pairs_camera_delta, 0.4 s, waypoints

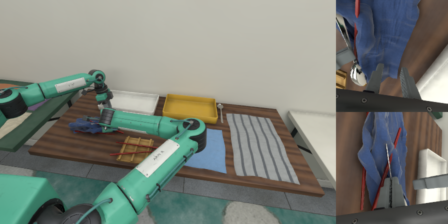R -339 58 939, -41 15 90, -14 -99 10, 2. L -336 -3 1007, 18 87 46, -3 -46 89, 32. Base. Camera 698, 4 -78 -62

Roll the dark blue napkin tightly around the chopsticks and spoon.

R: position x=-6 y=+11 z=-13 grip=+1 | L: position x=+2 y=+14 z=-9 rotation rx=+2.3 ry=-0.5 rz=-0.8 | base forward=+0 left=+0 turn_left=+0.0
